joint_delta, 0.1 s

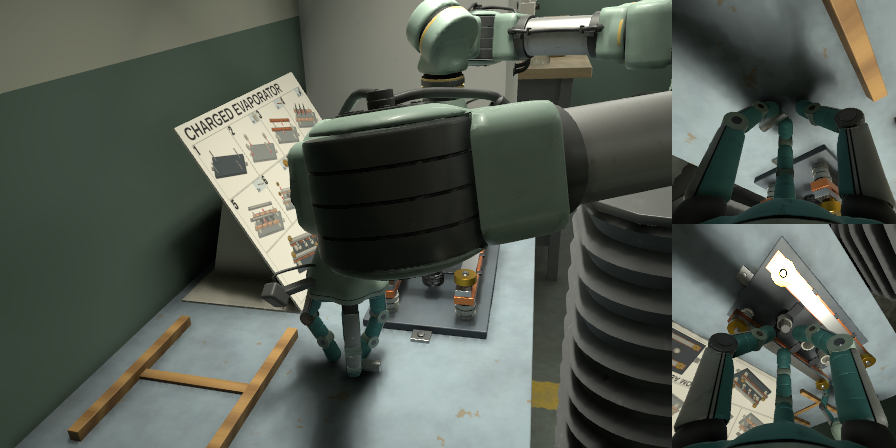R joints 87 30 -80 123 -130 122 127, 392 -98 965, -1 1 -100, -22 97 1, 24, tips 0 -20 146, 17 10 147, -18 10 146. L joints 91 39 -105 110 -122 91 35, 461 180 867, 0 0 -100, 99 -17 0, 18, tips 0 24 146, 14 -8 149, -10 -3 146. Torso joints 350. Base. Camera 272 738 1289, 31 -87 -39, -95 -30 -8

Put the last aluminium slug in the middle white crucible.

R500500500499500500500499t500501500i500500500m501500500 L500501500500500499499485t500499499i496502499m505496497 B500500500
